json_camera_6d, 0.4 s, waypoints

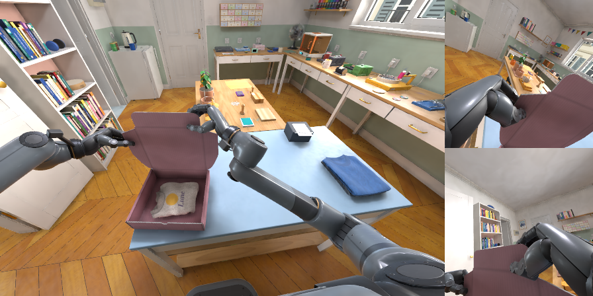R -104 -91 486, -91 5 42, 0 -99 11, 21, tips 16 27 124, 25 65 125, 6 64 125, -14 65 121. L -340 -24 554, 90 19 39, 17 67 -72, 0, tips 17 -37 123, 24 -52 125, 6 -53 125, -13 -53 121. Base. Head -9 43. Camera 579, 0 -73 -68
{"right": {"position": [-0.104, -0.091, 0.486], "rotation": [-0.418, -0.102, -0.903, 0.000, -0.994, 0.113], "gripper": 0.021, "thumb": [0.016, 0.027, 0.124], "index": [0.025, 0.065, 0.125], "middle": [0.006, 0.064, 0.125], "ring": [-0.014, 0.065, 0.121]}, "left": {"position": [-0.340, -0.024, 0.554], "rotation": [0.402, -0.717, -0.570, 0.169, 0.670, -0.723], "gripper": 0.000, "thumb": [0.017, -0.037, 0.123], "index": [0.024, -0.052, 0.125], "middle": [0.006, -0.053, 0.125], "ring": [-0.013, -0.053, 0.121]}, "base": [0.000, 0.000, 0.000], "head": [-0.150, 0.750]}

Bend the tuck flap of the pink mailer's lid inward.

{"right": {"position": [-0.104, -0.088, 0.483], "rotation": [-0.416, 0.120, -0.902, 0.004, -0.991, -0.133], "gripper": 0.019, "thumb": [0.016, 0.029, 0.124], "index": [0.025, 0.063, 0.125], "middle": [0.006, 0.065, 0.125], "ring": [-0.014, 0.065, 0.121]}, "left": {"position": [-0.341, -0.025, 0.554], "rotation": [0.402, -0.719, -0.566, 0.171, 0.667, -0.725], "gripper": 0.000, "thumb": [0.020, -0.051, 0.119], "index": [0.024, -0.047, 0.123], "middle": [0.006, -0.050, 0.123], "ring": [-0.012, -0.048, 0.119]}, "base": [0.000, 0.000, 0.001], "head": [-0.165, 0.750]}
